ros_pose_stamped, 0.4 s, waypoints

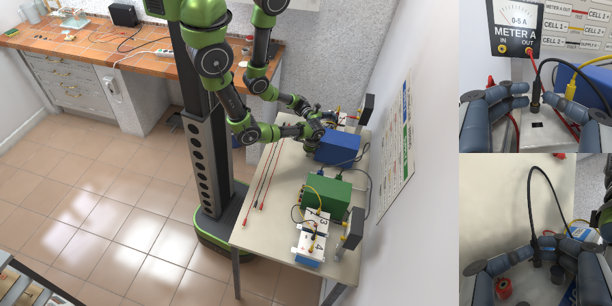R 360 210 35, -9 70 -71, -8 71 70, 5, tips 0 -11 126, 12 11 130, -12 11 130. L 443 316 122, 100 2 1, 2 -100 -1, 18, tips 0 19 130, 12 -17 130, -12 -15 130. Base. Camera 531 -876 1180, -34 56 -76, 87 48 -4
right_pose: {position: {x: 0.3598, y: 0.2099, z: 0.0346}, orientation: {x: 0.052, y: -0.924, z: -0.378, w: 0.025}}
right_gripper: {position: 0.0050}
right_thumb: {thumb_x: 0.0000, thumb_y: -0.0109, thumb_z: 0.1263}
right_index: {index_x: 0.0115, index_y: 0.0109, index_z: 0.1296}
right_middle: {middle_x: -0.0115, middle_y: 0.0115, middle_z: 0.1298}
left_pose: {position: {x: 0.4427, y: 0.3163, z: 0.1222}, orientation: {x: -0.705, y: -0.003, z: -0.709, w: 0.012}}
left_gripper: {position: 0.0177}
left_thumb: {thumb_x: 0.0000, thumb_y: 0.0186, thumb_z: 0.1296}
left_index: {index_x: 0.0115, index_y: -0.0168, index_z: 0.1302}
left_middle: {middle_x: -0.0115, middle_y: -0.0154, middle_z: 0.1303}
base: {forward: 0.0000, left: 0.0000, turn_left: 0.000}

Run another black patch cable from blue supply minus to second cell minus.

right_pose: {position: {x: 0.3648, y: 0.2105, z: 0.0359}, orientation: {x: 0.051, y: -0.923, z: -0.380, w: 0.024}}
right_gripper: {position: 0.0000}
right_thumb: {thumb_x: 0.0000, thumb_y: 0.0027, thumb_z: 0.1169}
right_index: {index_x: 0.0115, index_y: -0.0021, index_z: 0.1217}
right_middle: {middle_x: -0.0115, middle_y: -0.0008, middle_z: 0.1224}
left_pose: {position: {x: 0.4437, y: 0.3158, z: 0.1261}, orientation: {x: -0.707, y: -0.003, z: -0.707, w: 0.007}}
left_gripper: {position: 0.0217}
left_thumb: {thumb_x: 0.0000, thumb_y: 0.0198, thumb_z: 0.1302}
left_index: {index_x: 0.0115, index_y: -0.0185, index_z: 0.1308}
left_middle: {middle_x: -0.0115, middle_y: -0.0191, middle_z: 0.1311}
base: {forward: -0.0003, left: 0.0000, turn_left: 0.000}
